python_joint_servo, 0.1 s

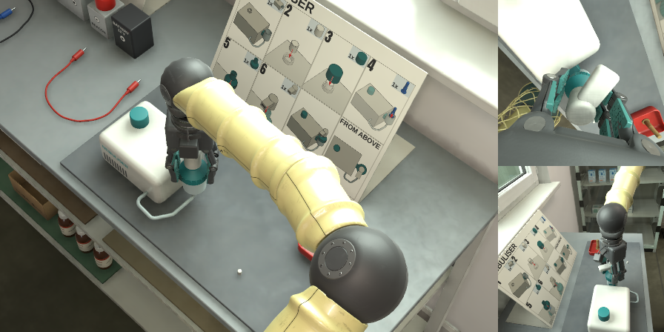R joints 120 10 65 93 120 72 36, 704 145 118, 0 0 -100, 58 -82 0, 52. Torso joints 429. Camera 82 -449 1366, 45 34 -82, 61 -79 1
arm.servo_j([2.096, 0.178, 1.130, 1.622, 2.103, 1.251, 0.625])
arm.gripper.move(0.052)
torso.move(0.429)

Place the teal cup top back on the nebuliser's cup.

arm.servo_j([2.151, 0.147, 1.060, 1.619, 2.169, 1.201, 1.069])
arm.gripper.move(0.042)
